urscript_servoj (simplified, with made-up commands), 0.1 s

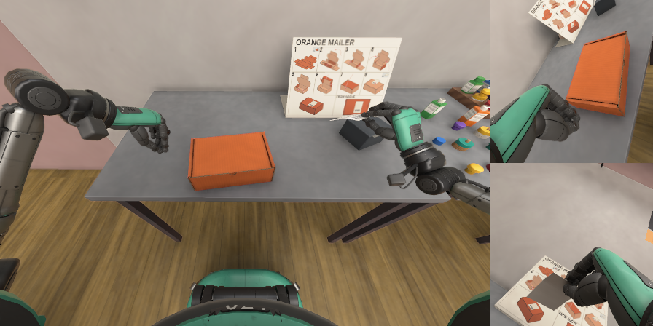R joints -23 77 7 109 68 36 1, 550 -356 956, 88 29 -37, 35 13 93, 0, tips 15 40 124, 20 51 126, 4 52 125, -13 47 121, -27 49 109. L joints 25 46 -1 127 65 -91 -5, 449 222 930, 0 0 -100, -76 65 0, 0, tips 15 -41 124, 21 -51 126, 4 -50 125, -13 -50 122, -28 -53 109. Torso joints 210. Base. Head 0 43. Camera 153 0 1251, 61 0 -79, 0 -100 0
right: servoj([-0.4042, 1.3446, 0.1245, 1.8950, 1.1889, 0.6219, 0.0249])
right: rq_move(255)
right: set_thumb([0.015, 0.040, 0.124])
right: set_index([0.020, 0.051, 0.126])
right: set_middle([0.004, 0.052, 0.125])
right: set_ring([-0.013, 0.047, 0.121])
right: set_little([-0.027, 0.049, 0.109])
left: servoj([0.4419, 0.7960, -0.0210, 2.2180, 1.1317, -1.5870, -0.0877])
left: rq_move(255)
left: set_thumb([0.015, -0.041, 0.124])
left: set_index([0.021, -0.051, 0.126])
left: set_middle([0.004, -0.050, 0.125])
left: set_ring([-0.013, -0.050, 0.122])
left: set_little([-0.028, -0.053, 0.109])
set_torso([0.210])
set_base([0.000, 0.000, 0.0000])
set_head([0.0010, 0.7507])

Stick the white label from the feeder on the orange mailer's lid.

right: servoj([-0.2866, 1.1773, 0.0384, 2.0516, 1.3223, 0.4817, -0.2933])
right: set_thumb([0.016, 0.050, 0.120])
right: set_index([0.020, 0.044, 0.123])
right: set_middle([0.004, 0.049, 0.124])
left: servoj([0.4418, 0.7960, -0.0207, 2.2171, 1.1320, -1.5865, -0.0886])
left: rq_move(254)
left: set_thumb([0.015, -0.044, 0.124])
left: set_index([0.021, -0.048, 0.125])
left: set_middle([0.004, -0.049, 0.125])
left: set_little([-0.028, -0.054, 0.109])
set_base([0.000, 0.000, -0.0003])
